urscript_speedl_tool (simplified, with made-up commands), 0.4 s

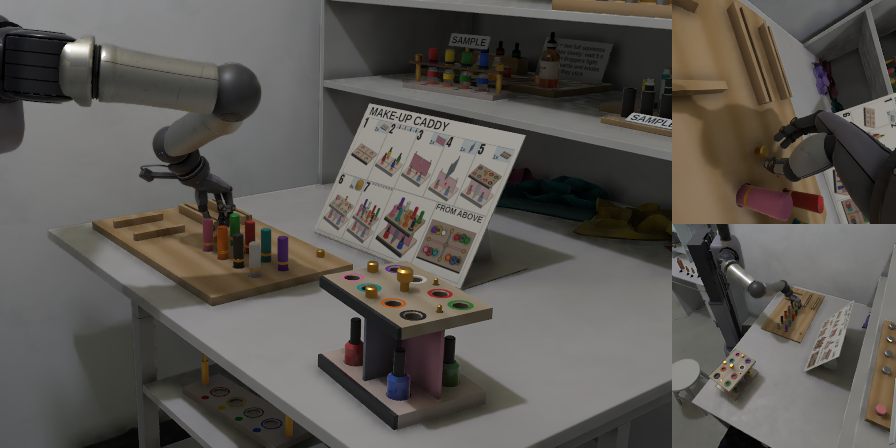R -225 514 1645, 17 98 -11, 54 0 84, 24, tips 12 21 104, 20 57 105, 5 57 105, -9 34 55. Base. Camera 1327, 1 30 96, 100 -2 0

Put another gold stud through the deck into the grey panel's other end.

speedl(in_tool([0.013, -0.003, 0.041, 0.00, 0.00, 0.00]), a=5)
rq_move(203)
set_thumb([0.000, 0.011, -0.001])
set_index([0.000, -0.012, 0.000])
set_middle([0.000, -0.008, 0.000])
set_ring([0.000, 0.000, 0.000])
set_base([0.000, 0.000, 0.000])
